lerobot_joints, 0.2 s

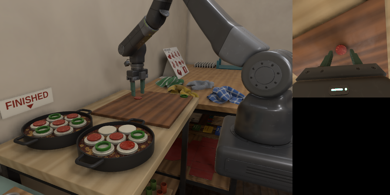R joints 20 56 66 0 57 -2, 607 -273 46, 0 0 -100, -30 -95 0, 55. Torso joints 508. Base. Camera 140 616 320, 41 -87 -29, -91 -42 -1
{"j1.pos": 20.3, "j2.pos": 56.4, "j3.pos": 66.4, "j4.pos": -0.2, "j5.pos": 57.3, "j6.pos": -2.5, "grip.pos": 50, "t1.pos": 508.2, "forward.pos": 0.0, "left.pos": 0.0, "turn_left.pos": 0.0}

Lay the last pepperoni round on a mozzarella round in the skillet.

{"j1.pos": 20.3, "j2.pos": 57.2, "j3.pos": 66.5, "j4.pos": -0.2, "j5.pos": 56.5, "j6.pos": -2.5, "grip.pos": 47, "t1.pos": 508.2, "forward.pos": -0.1, "left.pos": 0.1, "turn_left.pos": 0.0}
